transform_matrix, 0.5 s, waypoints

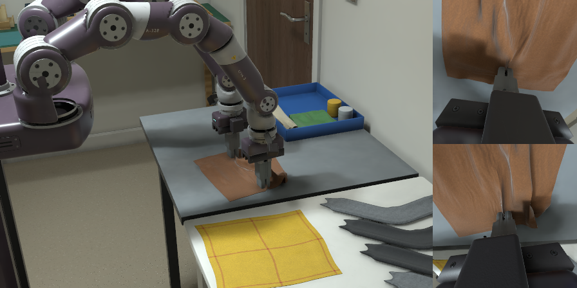R 539 -138 14, 1 0 -100, 99 15 1, 3. L 512 48 14, 0 0 -100, -99 -15 0, 2. Base. Camera 127 -1410 766, 20 88 -43, 97 -25 -5
right matrix: -0.148 0.989 0.007 0.539 0.989 0.148 0.002 -0.138 0.001 0.007 -1.000 0.014; gripper: 0.003
left matrix: 0.147 -0.989 0.004 0.512 -0.989 -0.147 -0.001 0.048 0.002 -0.004 -1.000 0.014; gripper: 0.002
base: 0.000 0.000 0.000

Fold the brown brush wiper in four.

right matrix: -0.147 0.989 -0.001 0.535 0.989 0.147 0.003 -0.139 0.003 -0.001 -1.000 0.043
left matrix: 0.145 -0.989 0.003 0.510 -0.989 -0.146 -0.003 0.048 0.003 -0.003 -1.000 0.043; gripper: 0.004
